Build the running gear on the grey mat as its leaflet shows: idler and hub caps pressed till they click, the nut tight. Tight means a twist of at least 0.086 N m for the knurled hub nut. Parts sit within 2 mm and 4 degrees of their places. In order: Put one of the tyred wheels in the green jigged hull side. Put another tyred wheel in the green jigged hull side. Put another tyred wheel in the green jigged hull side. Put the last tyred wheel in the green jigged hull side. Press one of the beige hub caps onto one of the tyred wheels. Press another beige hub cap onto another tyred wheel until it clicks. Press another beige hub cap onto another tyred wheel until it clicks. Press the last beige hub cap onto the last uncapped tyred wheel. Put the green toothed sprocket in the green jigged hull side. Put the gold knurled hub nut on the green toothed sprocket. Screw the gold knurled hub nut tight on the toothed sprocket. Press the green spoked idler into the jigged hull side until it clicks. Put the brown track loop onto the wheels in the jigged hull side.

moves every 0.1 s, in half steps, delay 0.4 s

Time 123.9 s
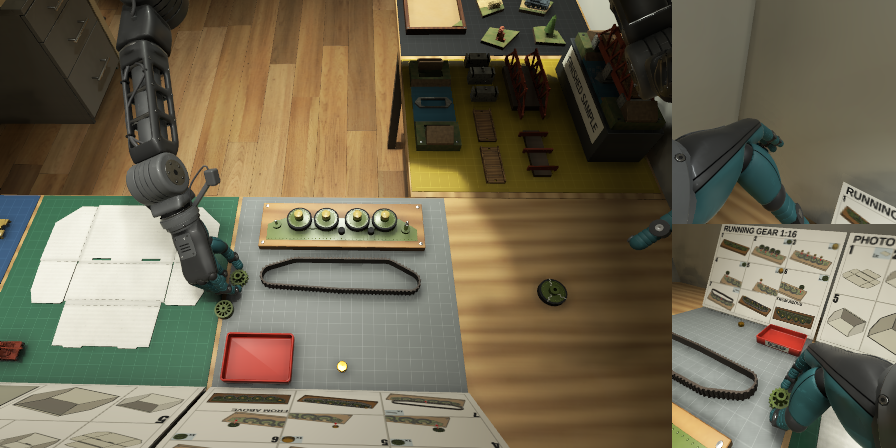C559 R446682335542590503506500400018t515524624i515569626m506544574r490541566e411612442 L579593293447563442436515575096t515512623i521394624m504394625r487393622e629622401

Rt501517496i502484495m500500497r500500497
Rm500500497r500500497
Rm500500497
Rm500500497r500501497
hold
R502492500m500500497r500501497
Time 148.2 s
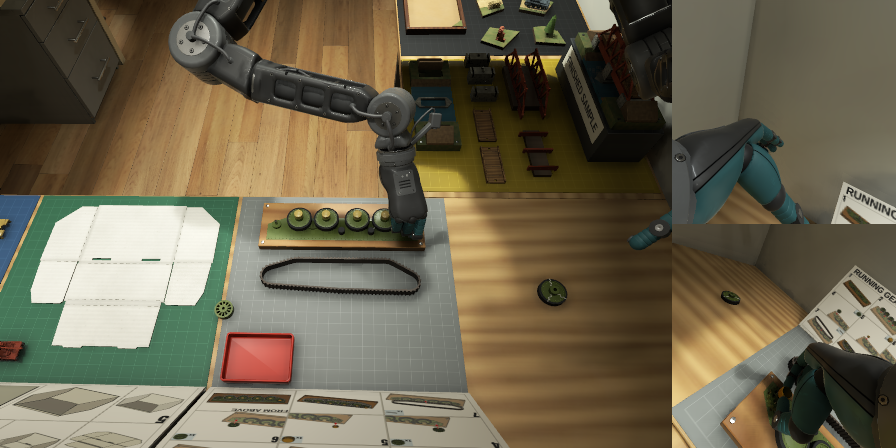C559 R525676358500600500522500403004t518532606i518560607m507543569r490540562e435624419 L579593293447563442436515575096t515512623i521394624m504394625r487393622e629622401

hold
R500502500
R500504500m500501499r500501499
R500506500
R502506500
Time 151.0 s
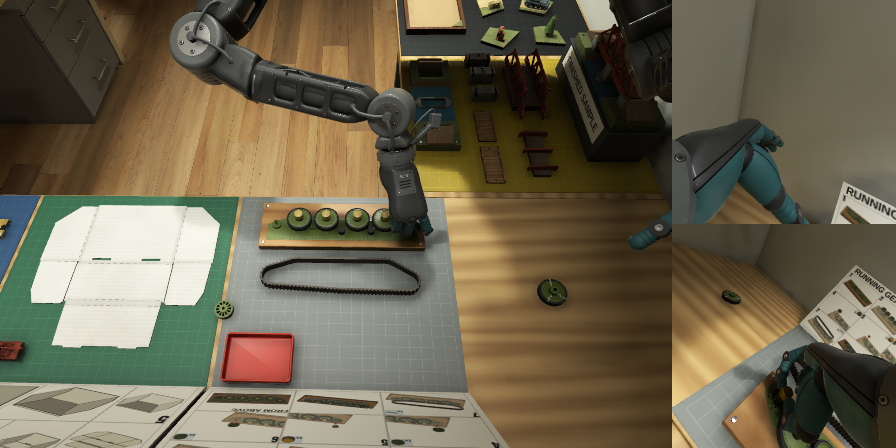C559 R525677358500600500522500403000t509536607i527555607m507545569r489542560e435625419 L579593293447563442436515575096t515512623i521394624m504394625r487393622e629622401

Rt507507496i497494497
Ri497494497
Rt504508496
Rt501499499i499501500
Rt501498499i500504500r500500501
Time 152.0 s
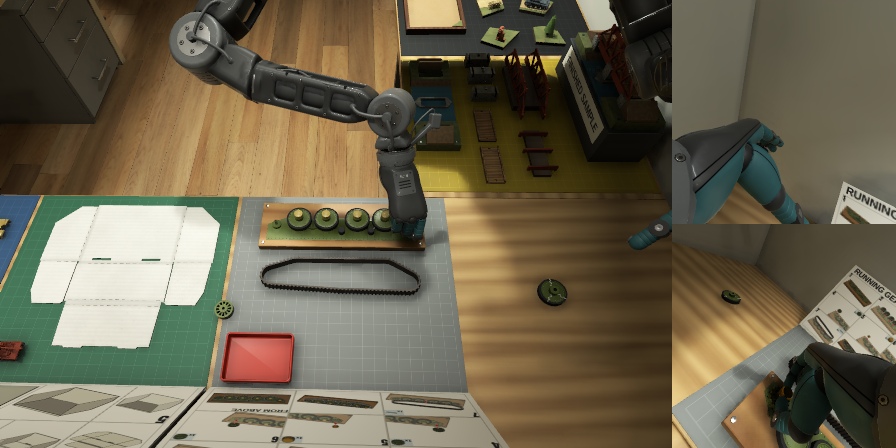C559 R525677358500600500522500403007t519532607i518561608m507545570r489542561e435625419 L579593293447563442436515575096t515512623i521394624m504394625r487393622e629622401

Rt496504499i503495499
Rt502507499i498493498
Rt506509498i495491497
Rt507507499
Rt506506498
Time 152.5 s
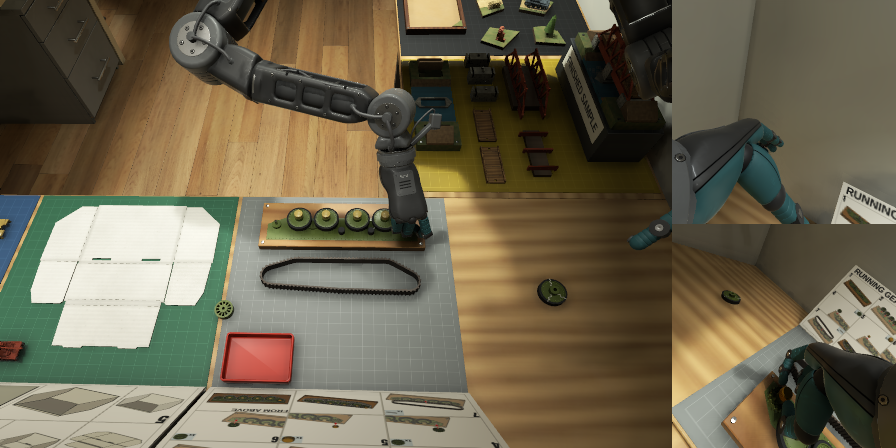C559 R525677358500600500522500403006t508532606i528561608m507545570r489542562e436625419 L579593293447563442436515575096t515512623i521394624m504394625r487393622e629622401

Rt506506497i496495497
Rt506506497
Rt507506497i496495497
Rt508507496i496495497
Ri496495497
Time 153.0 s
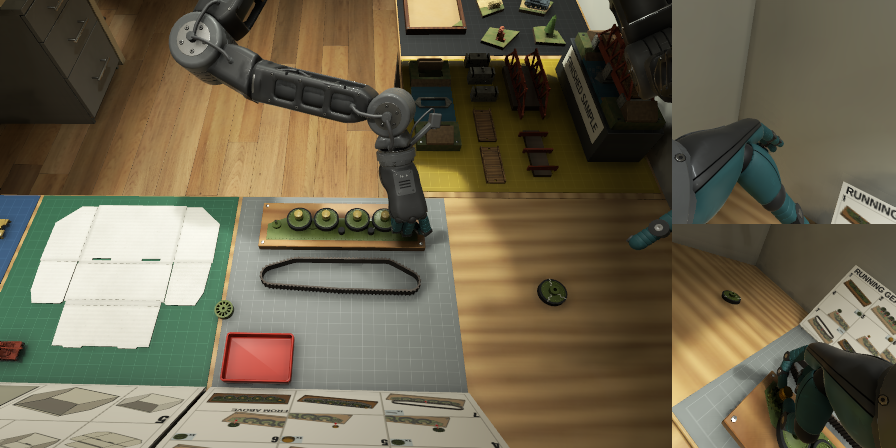C559 R525677358500600500522500403000t510535607i527556607m507545570r489542562e435625419 L578593293447563442436515575096t515512623i521394624m504394625r487393622e629622401

Rt506507496i496494497
Rt506508496
Rt502499499i498500500
Rt501499499i499503500
Rt501498499i500505500
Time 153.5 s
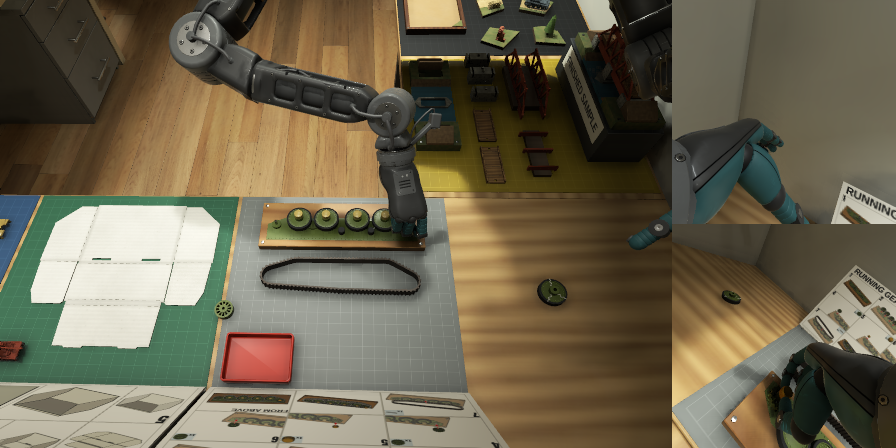C559 R525677358500600500522500403003t515534607i522559608m507545570r489542562e435625419 L578593293447563442436515575096t515512623i521394624m504394625r487393622e629622401

Rt499499499i501504499
Rt494499500i505501500
Rt490501500i509498500
Rt489502500i510496500
Rt493503500i505495500
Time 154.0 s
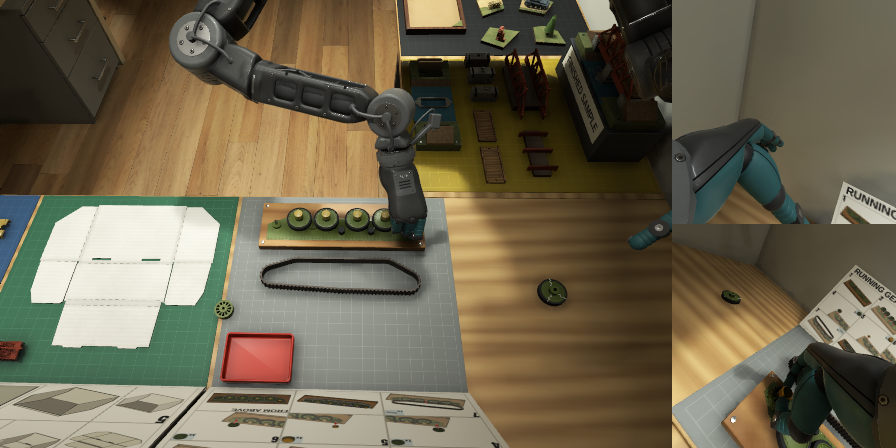C559 R525677358500600500522500403007t519531606i518562608m507545570r489542562e435625419 L579593293447563442436515575096t515512623i521394624m504394625r487393622e629622401

Rt499506499i500494499
Rt505509498i496492497
Rt506509498i495492497
Rt506506498
Rt506505498
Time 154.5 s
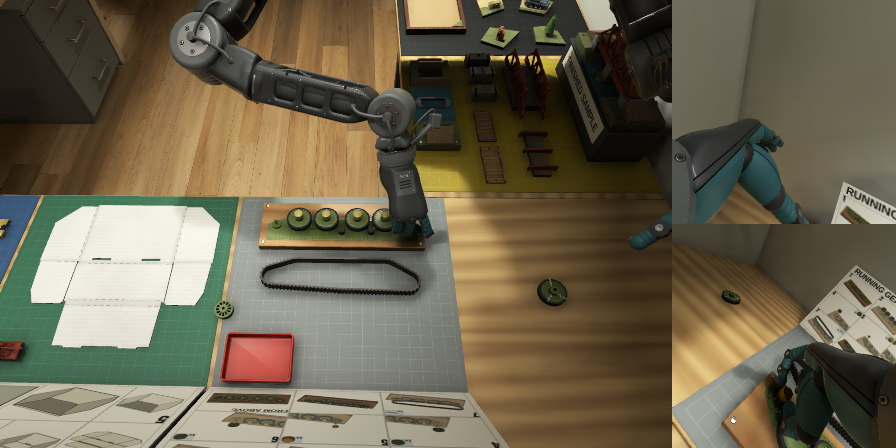C559 R525677358500600500522500403005t507532606i529560608m507545570r489542562e436625419 L579593293447563442436515575096t515512623i521394624m504394625r487393622e629622401

Rt507505497i496495497
Rt507506497
Rt508506496i496495496
Ri496495496
Rt507507496
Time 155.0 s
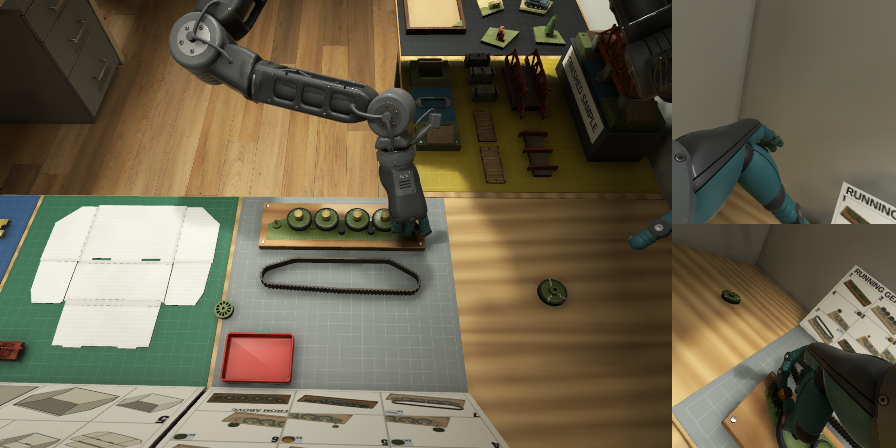C559 R525677358500600500522500403000t509535607i526556607m507545570r489542562e435625419 L579593293447563442436515575096t515512623i521394624m504394625r487393622e629622401

Rt506507496i498494497
hold
Rt502499499i499502500
Rt502498499i499505500
Rt500498499
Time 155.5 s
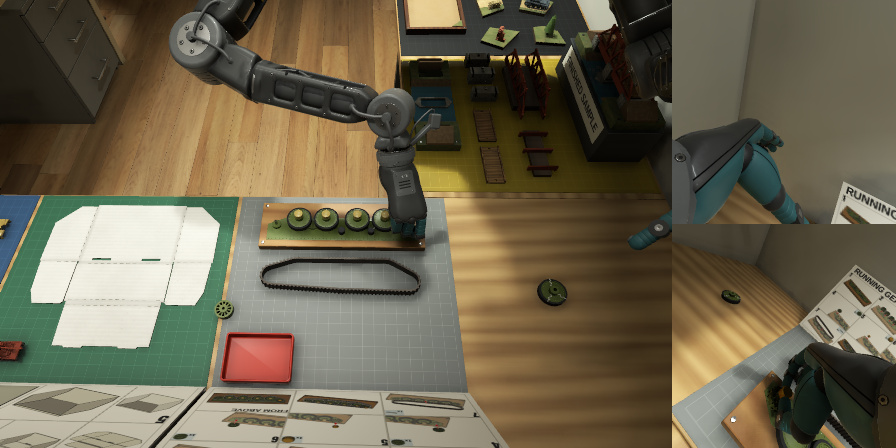C559 R525677358500600500522500403003t516534607i520559607m507545570r489542562e435625419 L578593293447563442436515575096t515512623i521394624m504394625r487393622e629622401

Rt496499500i503502500
Rt491500500i508499500
Rt489502500i510497500
Rt491503500i507496500
Rt497505499i502495499
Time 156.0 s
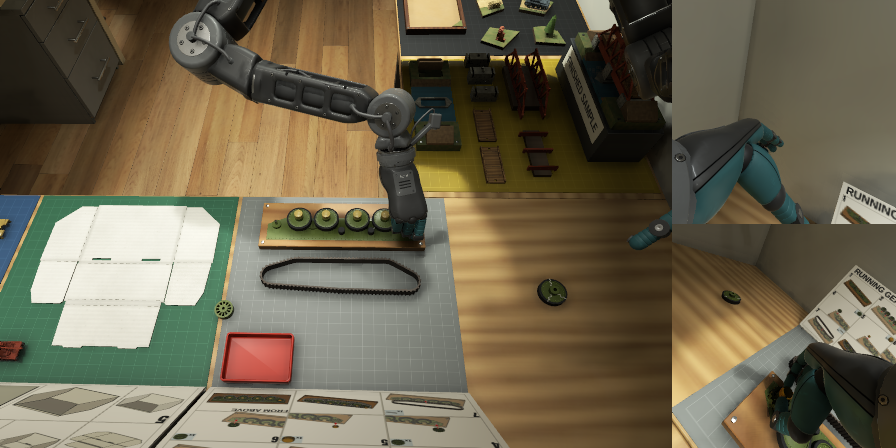C559 R525677358500600500523500403008t519531606i518563608m507545570r489542562e435625419 L579593293447563442436515575096t515512623i521394624m504394625r487393622e629622401

Rt503507499i497492498
Rt506509498i495491497
Rt507507498
hold
Rt506505497i496495497
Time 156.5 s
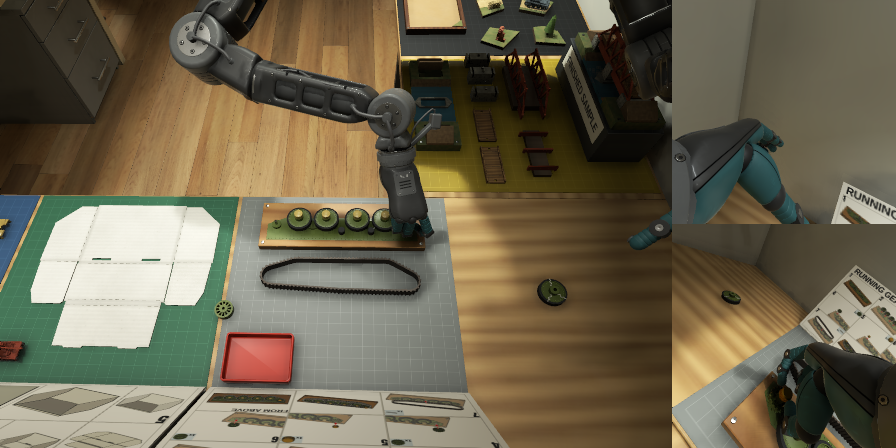C559 R525677358500600500522500403004t507534606i529560607m507545570r489542562e436625419 L579593293447563442436515575096t515512623i521394624m504394625r487393622e629622401

Rt507506497
Rt507506496i495495496
Rt508507496i496495496
Rt507507496
Rt507507496i498494497
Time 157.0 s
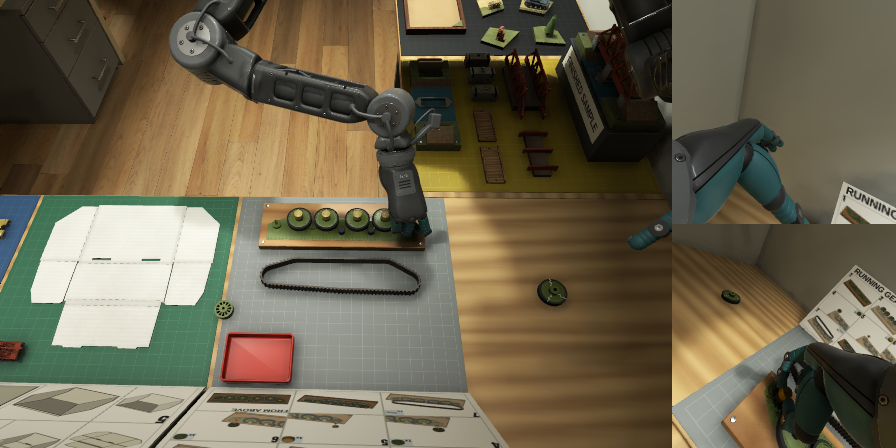C559 R525677358500600500522500403000t510535607i526556607m507545570r489542562e435625419 L578593293447563442436515575096t515512623i521394624m504394625r487393622e629622401

hold
Rt502499499i498501500
Rt501499499i499504500
Rt501498499i499505500
Rt499499499i502503500
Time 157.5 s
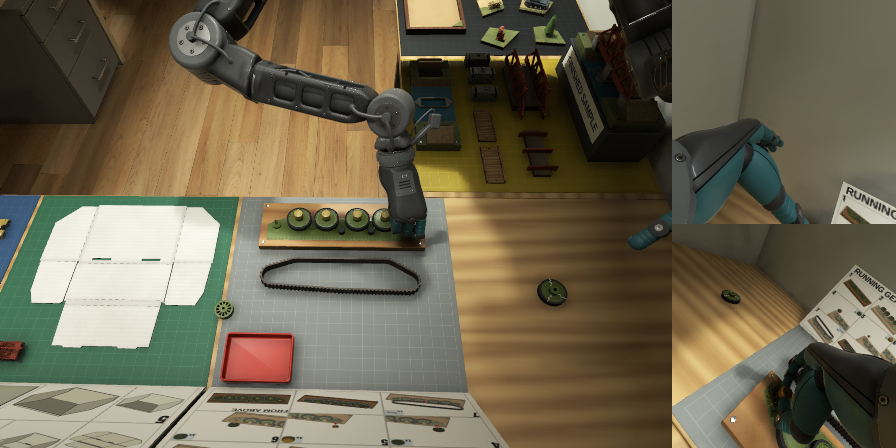C559 R525677358500600500522500403004t517533607i520559607m507545570r489542562e435625419 L578593293447563442436515575096t515512623i521394624m504394625r487393622e629622401

Rt494500500i507501500
Rt489501500i510497500
Rt489502500i509496500
Rt494504499i504495499
Rt501506499i499493498
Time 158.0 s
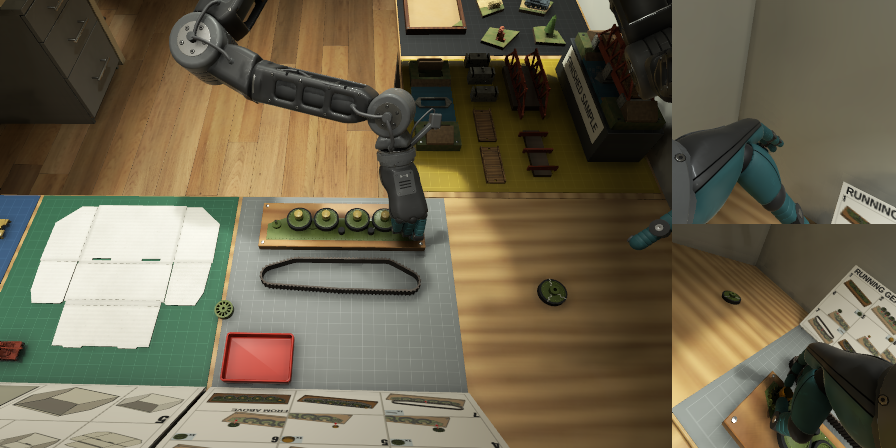C559 R526677358500600500523500403009t519531606i518564608m507545570r489542562e436625419 L579593293447563442436515575096t515512623i521394624m504394625r487393622e629622401

Rt505509498i495491497
Rt506509498i495492497
Rt506506498
Rt506506497i496495497
Rt507505497
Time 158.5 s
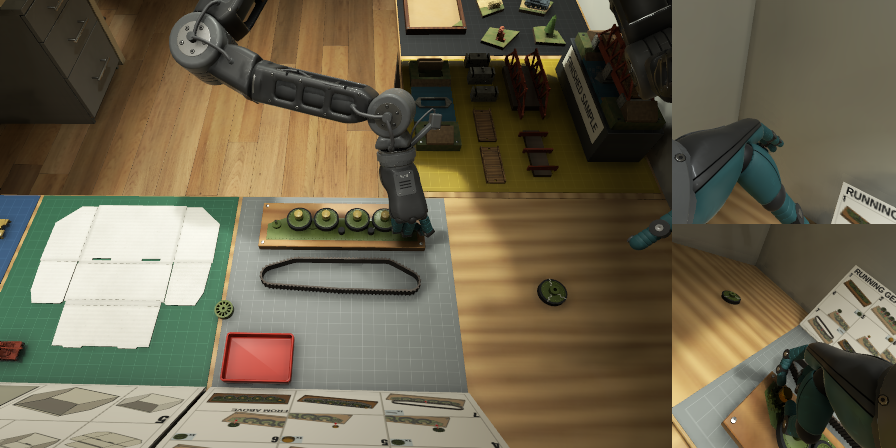C559 R525677358500600500522500403002t507534606i528558607m507545570r489542562e436625419 L579593293447563442436515575096t515512623i521394624m504394625r487393622e629622401

Rt507506497i495496497
Rt508506497
Rt507507496i496495497
Rt507507496
Ri498493497
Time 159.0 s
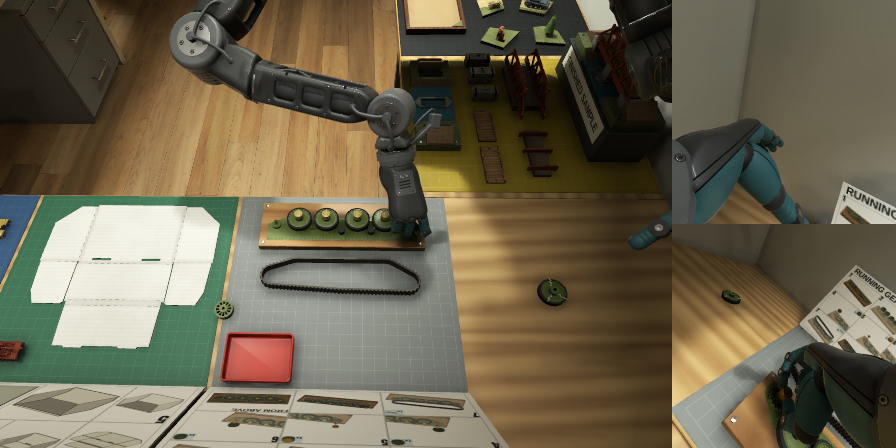C559 R525677358500600500522500403001t510535607i525556607m507545570r489542562e435625419 L579593293447563442436515575096t515512623i521394624m504394625r487393622e629622401

Rt505508496
Rt502499499i499502500
Rt501498499i499505500
Rt500498499i501505500
Rt496499499i505502499
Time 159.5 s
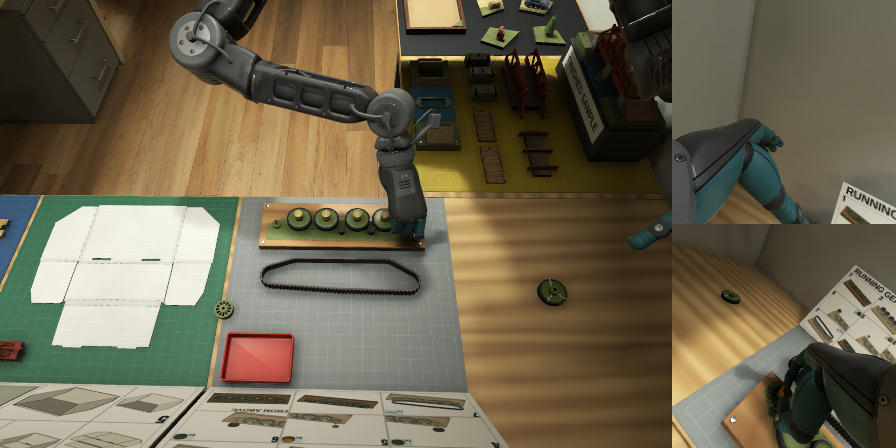C559 R525677358500600500522500403004t517533607i519559608m507545570r489542562e435625419 L578593293447563442436515575096t515512623i521394624m504394625r487393622e629622401

Rt491501500i509499500
Rt489502500i510496500
Rt492503500i506496500
Rt498505499i501494499
Rt503508498i496492497
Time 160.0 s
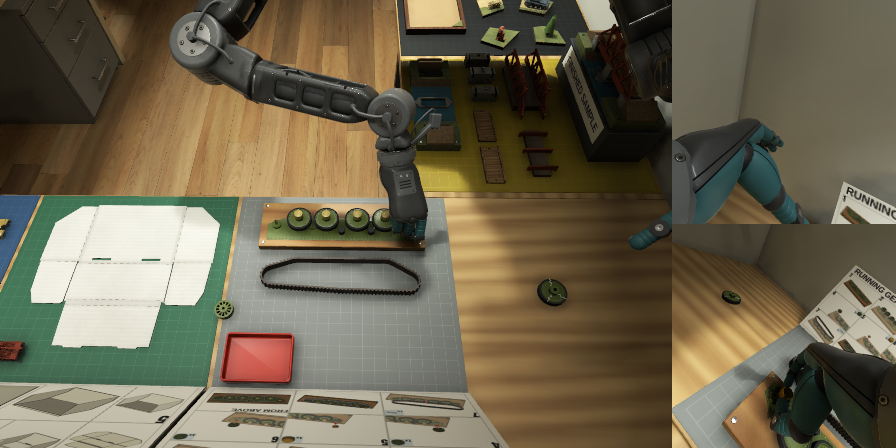C559 R526677358500600500523500403009t518530606i520564608m507545570r489542562e436625419 L579593293447563442436515575096t515512623i521394624m504394625r487393622e629622401

Rt506510498i494491497
Rt507507498
hold
Rt507506497i497495497
Ri496495496
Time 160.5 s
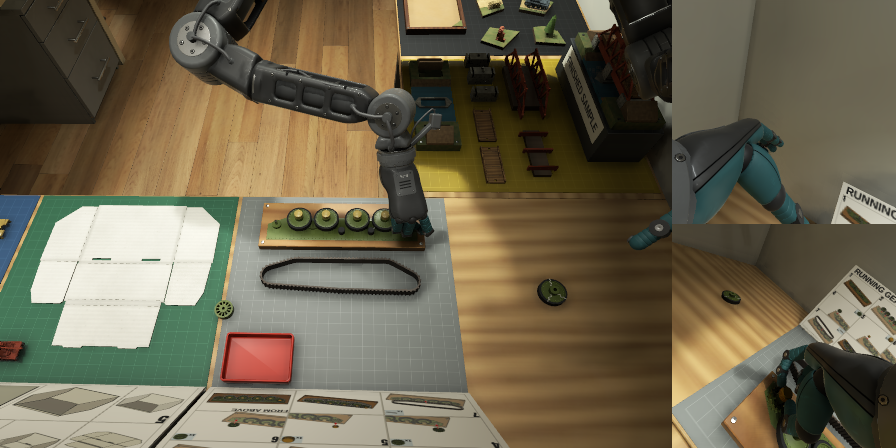C559 R525677358500600500522500403001t508535606i528556607m507545570r489542562e436625419 L579593293447563442436515575096t515512623i521394624m504394625r487393622e629622401

Rt507506496
Rt507507496i496495497
R500500500t507507496
Rt507508496i497494497
hold
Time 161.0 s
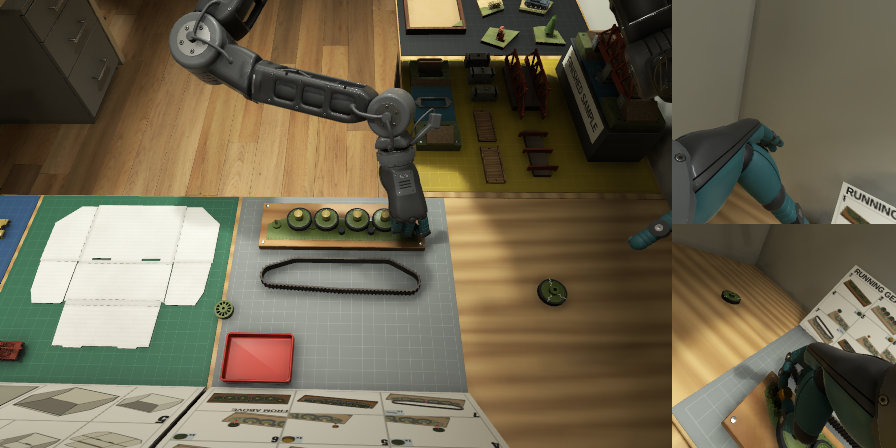C559 R525677358500600500522500403002t511534607i525557608m507545570r489542562e435625419 L579593293447563442436515575096t515512623i521394624m504394625r487393622e629622401

Rt502499499i498501500
Rt502498499i500504500
Rt501498499i499505500
Rt498499499i503503499
Rt492500499i507500499
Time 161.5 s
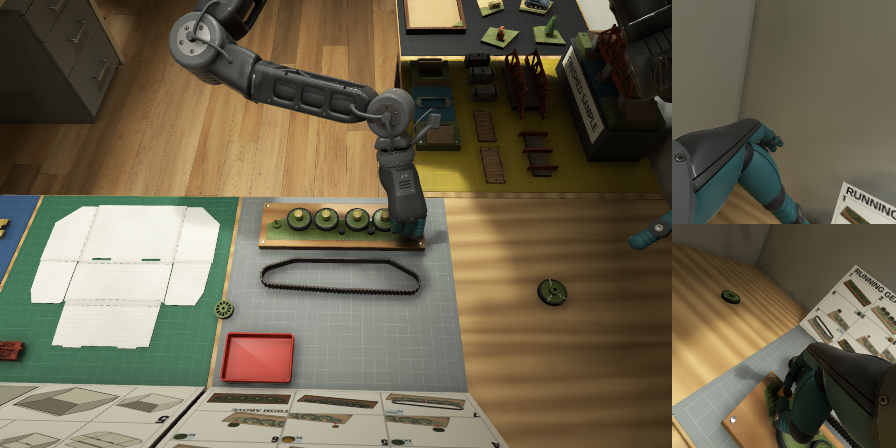C559 R525677358500600500522500403004t518533607i518559608m507545570r489542562e435625419 L579593293447563442436515575096t515512623i521394624m504394625r487393622e629622401

Rt489502500i510497500
Rt490503500i508496500
Rt495504500i503495500
Rt502507499i498493498
Rt506509498i495491497
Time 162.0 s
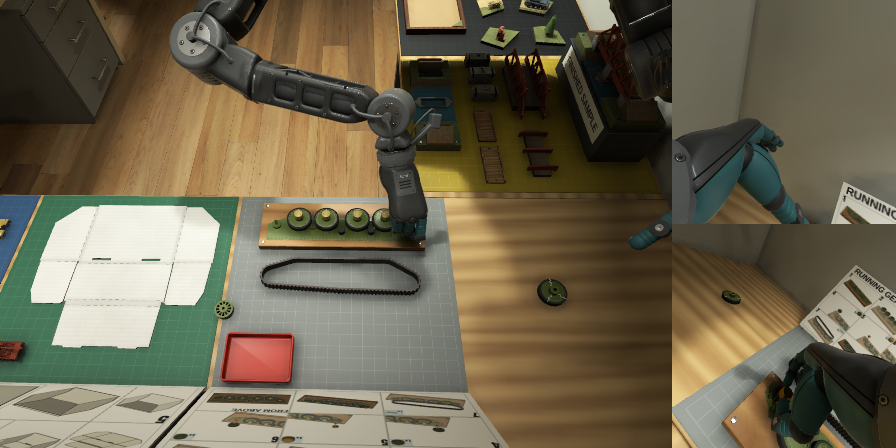C559 R525677358500600500522500403009t516531606i521564607m507545570r489542562e435625419 L579593293447563442436515575096t515512623i521394624m504394625r487393622e629622401

Rt507507498
hold
Rt506505497i496495497
Rt507505497
Ri495495497
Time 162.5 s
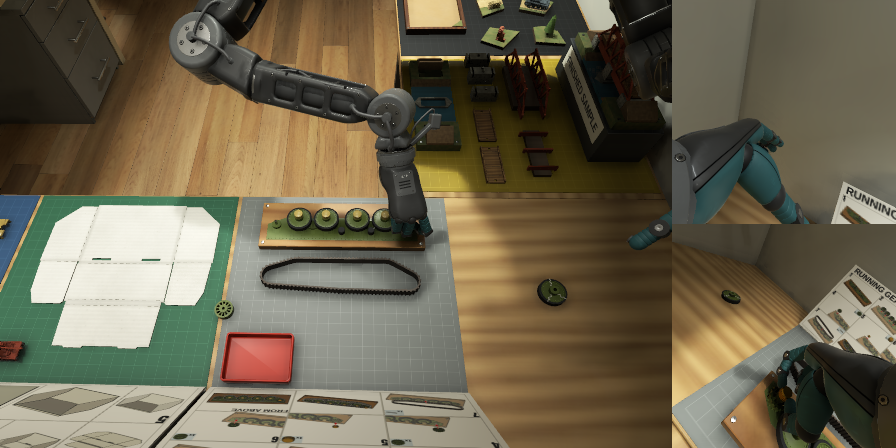C559 R525677358500600500522500403000t508536606i527556607m507545570r489542562e435625419 L579593293447563442436515575096t515512623i521394624m504394625r487393622e629622401

Rt508506496
Ri496495497
Rt507507496
hold
Rt503499499i499500500
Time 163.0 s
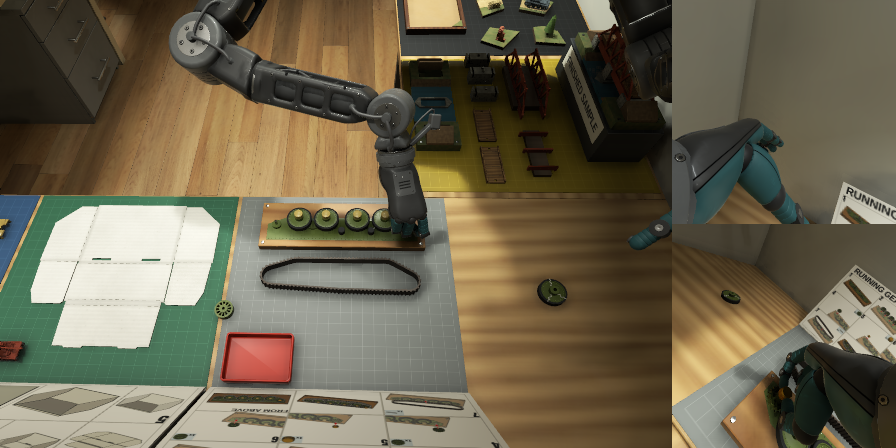C559 R525677358500600500522500403002t512534607i524558607m507545570r489542562e435625419 L579593293447563442436515575096t515512623i521394624m504394625r487393622e629622401

R502500500t502499499i499503500
Rt502498499i499505500
Rt500498499i501503499
Rt495499499i505501499
Rt490501500i509498500
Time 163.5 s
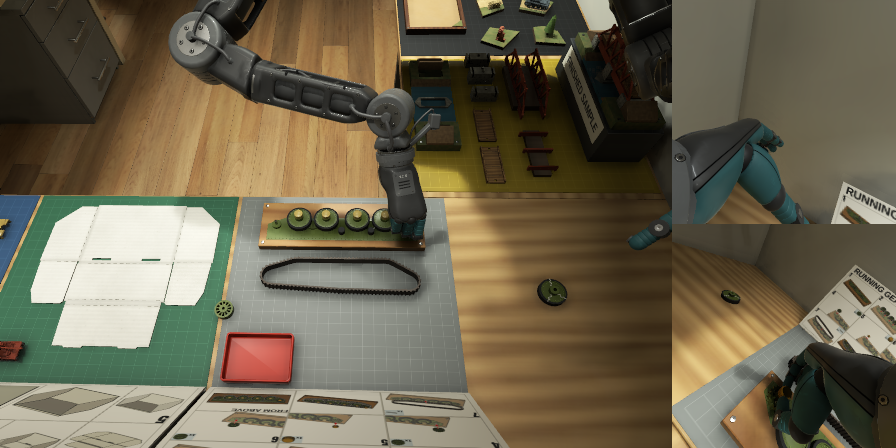C559 R525677358500600500522500403005t518533607i519560608m507545570r489542562e435625419 L578593293447563442436515575096t515512623i521394624m504394625r487393622e629622401

Rt488503500i509496500
Rt492504500i505495500
Rt499506499i500494499
Rt505508499i496492498
Rt507509498i495492497
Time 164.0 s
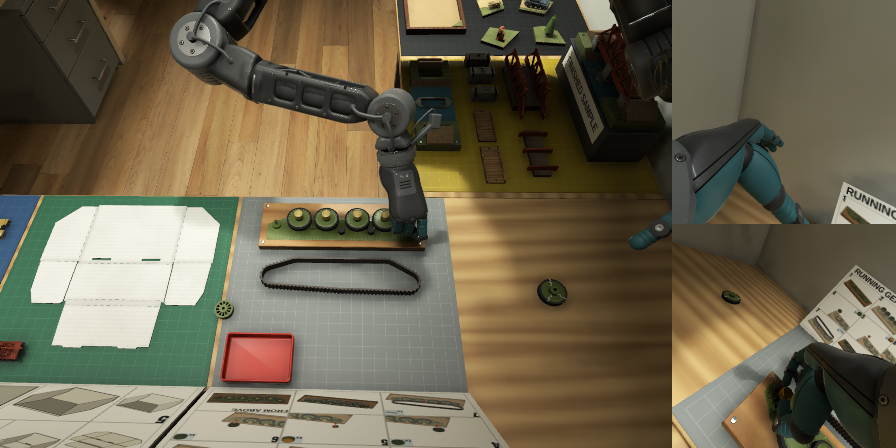C559 R525677358500600500522500403009t514531606i524563607m507545570r489542562e435625419 L579593293447563442436515575096t515512623i521394624m504394625r487393622e629622401

Rt507506498
Ri496495497
Rt506505497
Rt507506497i496495497
Rt507506496i496495497
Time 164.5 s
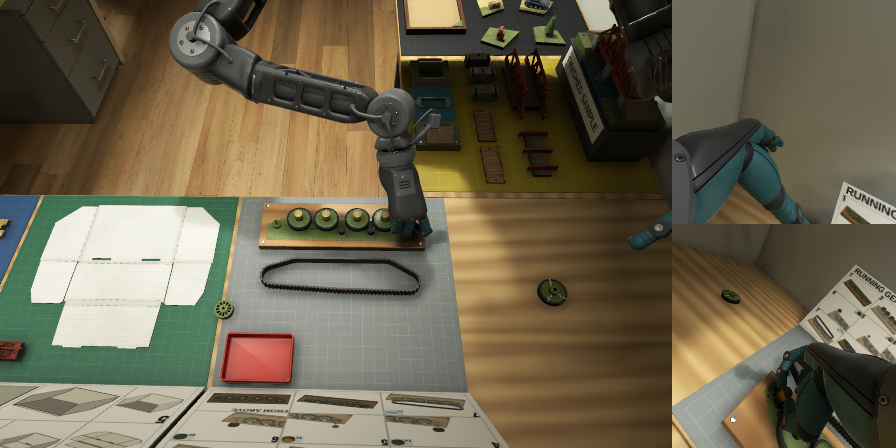C559 R525677358500600500522500403000t509536607i527556607m507545570r489542562e435625419 L578593293447563442436515575096t515512623i521394624m504394625r487393622e629622401

Rt508507496i496495497
Ri497494497
Rt507507496
hold
Rt503499499i499502500
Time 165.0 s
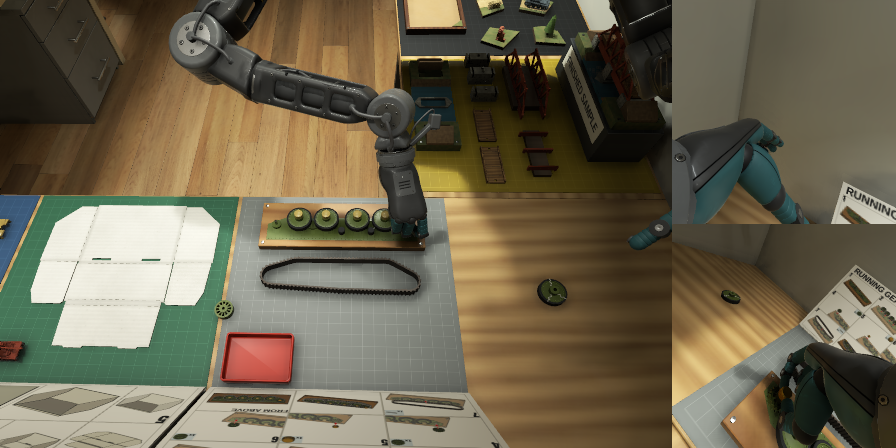C559 R525677358500600500522500403002t512534607i523558608m507545570r489542562e435625419 L579593293447563442436515575096t515512623i521394624m504394625r487393622e629622401

Rt502498499i499505500
Rt500498499
Rt496499499i503502499
Rt491500500i507499500
Rt489502500i510497500
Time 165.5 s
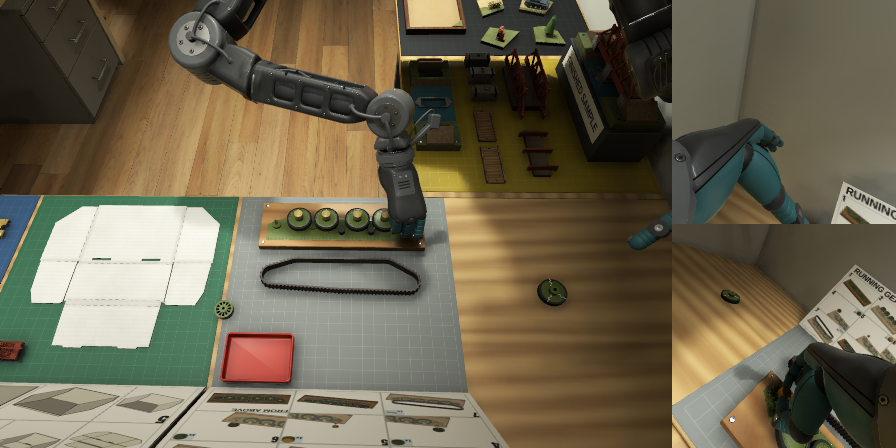C559 R525677358500600500522500403005t518532607i519560608m507545570r489542562e435625419 L578593293447563442436515575096t515512623i521394624m504394625r487393622e629622401

Rt491503500i507496500
Rt497505499i502495499
Rt503507499i497493498
Rt506509498i495491497
Rt507507498
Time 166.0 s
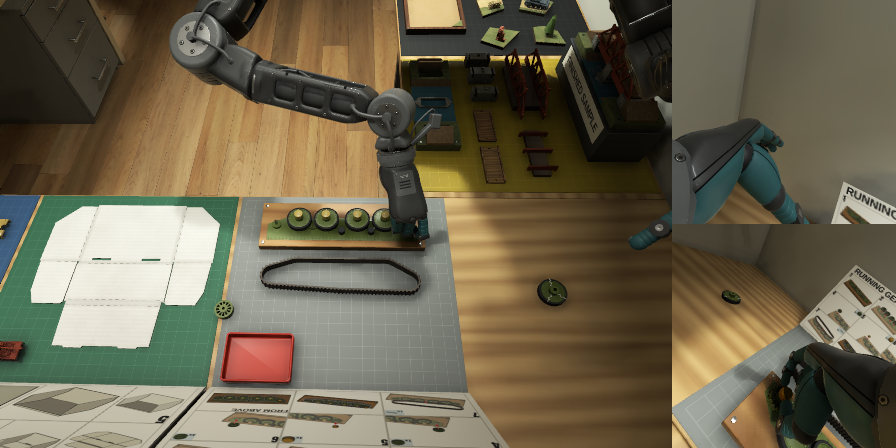C559 R525677358500600500522500403008t511531606i526562608m507545570r489542562e435625419 L579593293447563442436515575096t515512623i521394624m504394625r487393622e629622401

hold
Rt506506497i496495497
Rt507506497
Rt507506496i495495496
Rt508506496
